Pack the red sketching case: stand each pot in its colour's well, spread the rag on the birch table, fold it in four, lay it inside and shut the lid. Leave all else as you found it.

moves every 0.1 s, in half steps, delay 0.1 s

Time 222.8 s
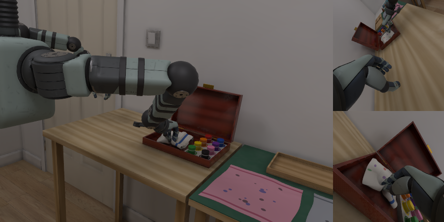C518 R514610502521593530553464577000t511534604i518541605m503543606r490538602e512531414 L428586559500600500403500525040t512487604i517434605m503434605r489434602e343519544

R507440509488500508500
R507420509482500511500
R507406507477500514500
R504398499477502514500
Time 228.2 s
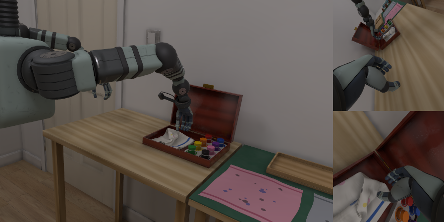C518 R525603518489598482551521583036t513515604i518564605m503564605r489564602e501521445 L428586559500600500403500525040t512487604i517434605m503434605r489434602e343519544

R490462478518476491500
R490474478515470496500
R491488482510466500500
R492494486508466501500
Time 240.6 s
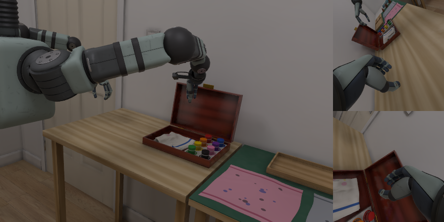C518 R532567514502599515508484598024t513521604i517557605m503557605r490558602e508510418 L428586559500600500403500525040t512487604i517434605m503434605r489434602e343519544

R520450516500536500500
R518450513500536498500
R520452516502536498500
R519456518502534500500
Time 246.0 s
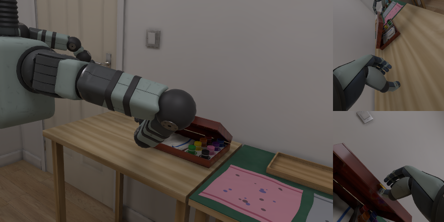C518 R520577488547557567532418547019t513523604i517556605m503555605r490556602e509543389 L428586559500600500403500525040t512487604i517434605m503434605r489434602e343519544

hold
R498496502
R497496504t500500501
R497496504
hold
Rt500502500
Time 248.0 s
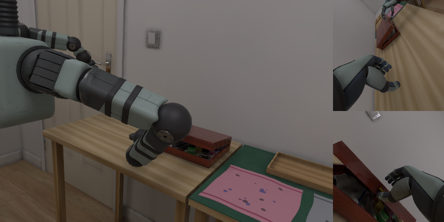C518 R516596483545561565534421550037t513514604i517563605m503563605r490564602e508554392 L428586559500600500403500525040t512487604i517434605m503434605r489434602e343519544

R496524497e494520501
R496518497t500502500e494518501
R496514497
R498510498
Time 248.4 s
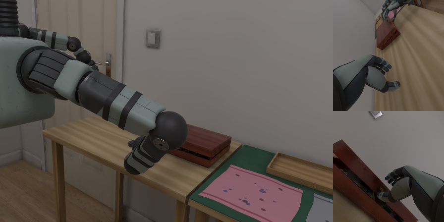C518 R516602483544561565535421550036t513514605i517563605m503563605r490564602e506558392 L428586559500600500403500525040t512487604i517434605m503434605r489434602e343519544

R498508500
R498508500
R498506498e496508497
R498506498e495510495
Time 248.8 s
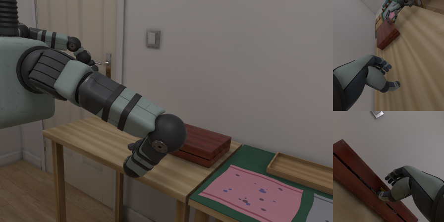C518 R515604483544561565535421551035t513515605i517563605m503563605r490564602e506560392 L428586559500600500403500525040t512487604i517434605m503434605r489434602e343519544

Re496508497
R498500500
hold
Rt500499500
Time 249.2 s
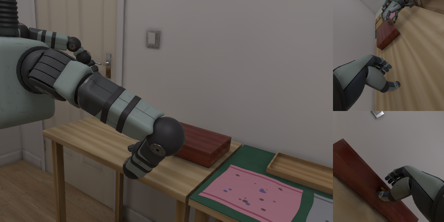C518 R515605483544561565535421551035t513516605i517563605m503563605r490564602e505561391 L428586559500600500403500525040t512487604i517434605m503434605r489434602e343519544

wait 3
R500500498
hold
R498498498
hold
hold
R490498486t500497500i500503500m500503500r500503500e494504489
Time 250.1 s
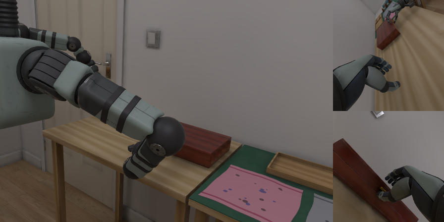C518 R516605483544561565535421551036t513515605i517563605m503563605r490564602e505561391 L428586559500600500403500525040t512487604i517434605m503434605r489434602e343519544

R482494475498502502500t500494500i500507500m500507500r500506500e492502476
R482486475493502505500t500494500r500506500e497488473
R487474483488500508500
R493456491480498513500r500502500
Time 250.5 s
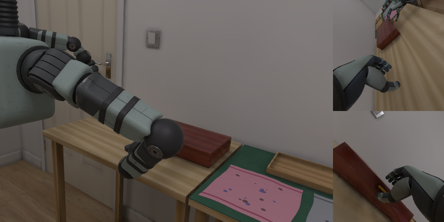C518 R513603479544564563537423552046t513510605i517569605m503569605r489569602e504560387 L428586559500600500403500525040t512487604i517434605m503434605r489434602e343518544

R499442496475498516500
R505446497475498516500
R508456499477498516500
R510462500479500515500
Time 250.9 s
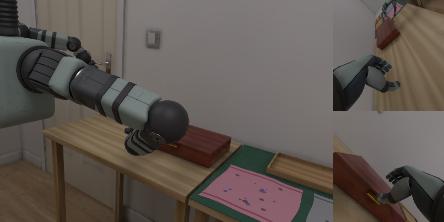C518 R513592478534580550545439566049t513509605i517570605m503570605r489571602e504542375 L428586559500600500403500525040t512487604i517434605m503434605r489434602e343518544

R512466500480500513500
R514470500480498511500
R517470497480500513500
R521466498477500514500
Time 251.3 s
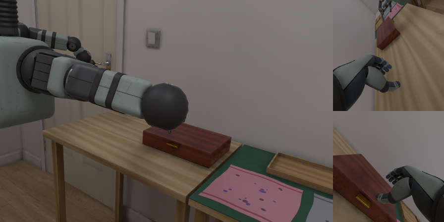C518 R516585478526589538550454573049t513509605i517570605m503570605r489571602e503535372 L428586559500600500403500525040t512487604i517434605m503434605r489434602e343518544

R525462498475500516500
R521468498477502514500
R513476498484502509500
R505488497491502505500
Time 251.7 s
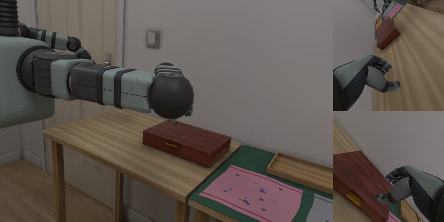C518 R520578478517595525554470579049t513509605i517570605m503570605r489571602e506532378 L428586559500600500403500525040t512487604i517434605m503434605r489434602e343518544

R499496496496500501500
hold
R498500500
hold
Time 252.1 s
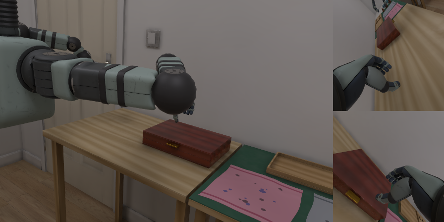C518 R521577477515597521555474580049t513509605i517570605m503570605r489571602e507531380 L428586558500600500403500525040t512487604i517434605m503434605r489434602e343518544

hold
hold
hold
hold
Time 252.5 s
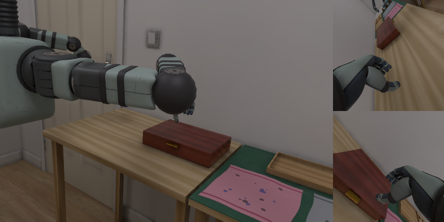C518 R521577478515597521555474580049t513509605i517570605m503570605r489571602e507531380 L428586559500600500403500525040t512487604i517434605m503434605r489434602e343518544

hold
hold
hold
hold
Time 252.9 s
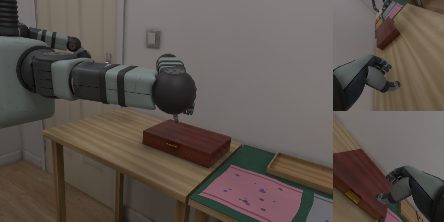C518 R521577478515597521555474580049t513509605i517570605m503570605r489571602e507531380 L428586559500600500403500525040t512487604i517434605m503434605r489434602e343518544

hold
hold
hold
hold
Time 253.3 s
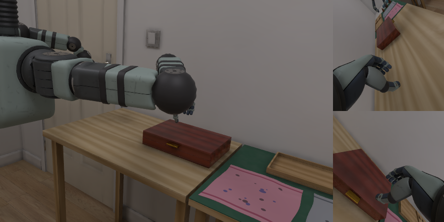C518 R521577478515597521555474580049t513509605i517570605m503570605r489571602e507531380 L428586559500600500403500525040t512487604i517434605m503434605r489434602e343518544

done
